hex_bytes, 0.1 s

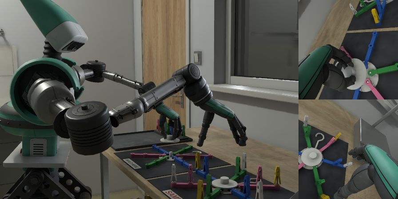R 201 254 995, 0 100 0, 99 0 14, 96, tips 15 -12 123, 21 106 124, 4 106 125, -13 107 122, -28 104 102. L 81 344 1452, 0 100 0, -94 0 35, 20, tips 15 -28 124, 24 -62 125, 6 -64 125, -10 -43 56, -22 -42 50. Base. Camera 441, 0 13 99, 100 2 0

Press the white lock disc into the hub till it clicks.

80080080080080080000080080080080080080080080080080080080080080080080D7F386D800800800F0E800800800800800800800800800800800800800800800800800800
